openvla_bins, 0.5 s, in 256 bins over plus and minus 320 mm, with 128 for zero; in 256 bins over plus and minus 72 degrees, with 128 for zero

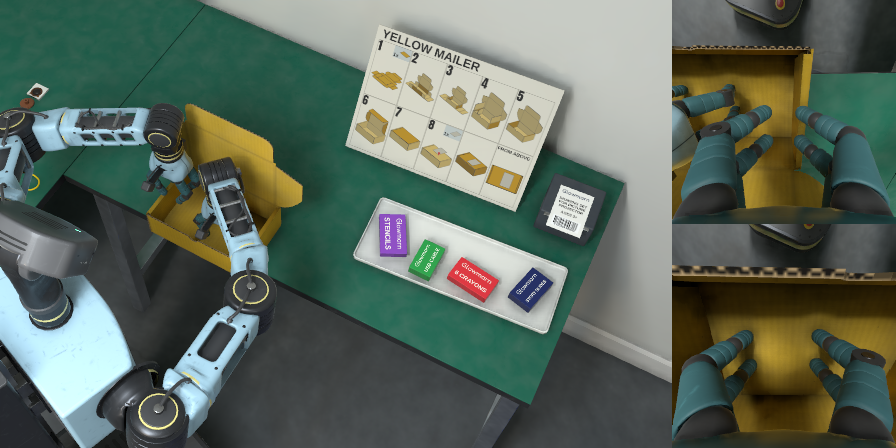R -240 19 1931, -4 51 86, -89 -41 20, 60, tips 18 -39 130, 19 37 131, -19 38 131, -19 -40 130. L -341 -76 1897, -5 51 86, -88 -44 21, 24, tips 18 19 130, 19 -20 131, -19 -20 131, -19 19 130. Base. Camera 1692, 4 -51 -86

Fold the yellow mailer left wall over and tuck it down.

129 122 119 128 128 129 153 128 128 128 128 128 128 128 128 128 128 128 128 127 125 124 128 128 128 75 128 130 129 128 127 128 128 127 128 128 130 129 128 128 128
